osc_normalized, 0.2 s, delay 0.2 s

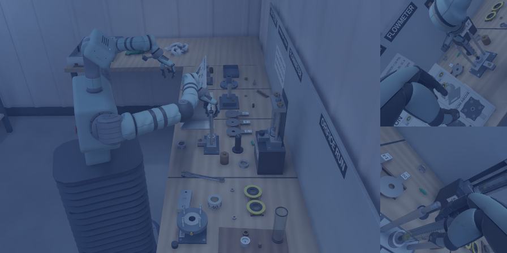R 550 43 189, -5 -12 -99, 88 -48 2, 17, tips 13 24 104, 20 53 105, 5 54 105. L 402 284 317, 0 0 -100, -87 49 0, 17, tips 12 -19 104, 12 -59 105, 6 -37 62. Base. Camera 51 -1377 1148, 22 80 -56, 96 -29 -4

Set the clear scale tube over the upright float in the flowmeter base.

[0.001, -0.003, -0.019, 0.000, 0.000, 0.000, 0.95, 0.000, 0.000, 0.000, 0.000, 0.000, 0.000, 0.000, 0.000, 0.000, 0.000, 0.000, 0.000, 0.000, 0.000, 0.000, 0.59, 0.000, 0.000, 0.000, 0.000, 0.000, 0.000, 0.000, 0.000, 0.000, 0.000, 0.000, 0.000]
